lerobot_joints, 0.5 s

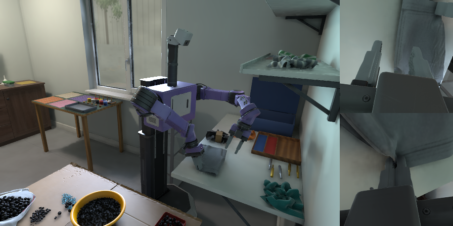R joints 126 41 34 141 -107 -57 19, 383 -150 18, 36 8 -93, 91 19 37, 4. L joints 92 11 91 71 -37 -105 15, 507 -49 134, -22 -23 -95, -95 -18 26, 42. Torso joints 691. Base. Camera 887 -968 651, -62 71 -33, 75 67 2
{"right_j1.pos": 126.3, "right_j2.pos": 41.5, "right_j3.pos": 34.4, "right_j4.pos": 140.7, "right_j5.pos": -107.3, "right_j6.pos": -57.3, "right_j7.pos": 19.2, "right_grip.pos": 4, "left_j1.pos": 92.3, "left_j2.pos": 11.0, "left_j3.pos": 91.0, "left_j4.pos": 70.8, "left_j5.pos": -37.4, "left_j6.pos": -105.1, "left_j7.pos": 14.8, "left_grip.pos": 45, "t1.pos": 691.3, "forward.pos": 0.0, "left.pos": 0.0, "turn_left.pos": 0.0}

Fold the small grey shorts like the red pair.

{"right_j1.pos": 126.7, "right_j2.pos": 34.4, "right_j3.pos": 36.4, "right_j4.pos": 143.5, "right_j5.pos": -108.5, "right_j6.pos": -68.3, "right_j7.pos": 33.4, "right_grip.pos": 0, "left_j1.pos": 92.4, "left_j2.pos": 11.0, "left_j3.pos": 91.0, "left_j4.pos": 70.8, "left_j5.pos": -37.3, "left_j6.pos": -105.2, "left_j7.pos": 14.9, "left_grip.pos": 45, "t1.pos": 691.1, "forward.pos": -0.1, "left.pos": 0.0, "turn_left.pos": 0.0}
